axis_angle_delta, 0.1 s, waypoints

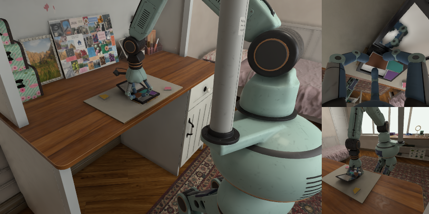R 443 219 22, 6 -7 -100, 48 -88 9, 37, tips 0 -24 132, 25 13 133, -24 13 133. Base. Camera -410 535 515, 76 -40 -52, -44 -90 5

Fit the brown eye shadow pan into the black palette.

position: 0.0 0.2 -0.1; gripper: 2.2; thumb: 0.0 0.1 -0.1; index: -0.8 -0.1 -0.4; middle: 0.7 -0.1 -0.3
base: 0.0 0.0 0.0
